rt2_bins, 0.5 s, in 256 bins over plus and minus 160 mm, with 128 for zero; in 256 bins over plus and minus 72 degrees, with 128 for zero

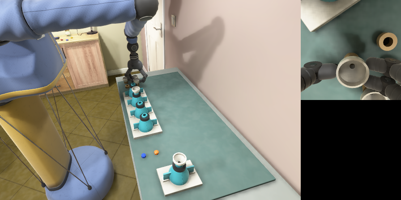R 593 184 47, 0 -1 -100, -87 50 -1, 39, tips 0 -30 158, 15 32 160, -15 30 160. Base. Camera 551 -953 668, 9 81 -58, 99 -16 -6

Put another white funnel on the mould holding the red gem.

0 127 120 197 128 128 128 216 128 128 128 128 127 128 128 127 127 128 128 128
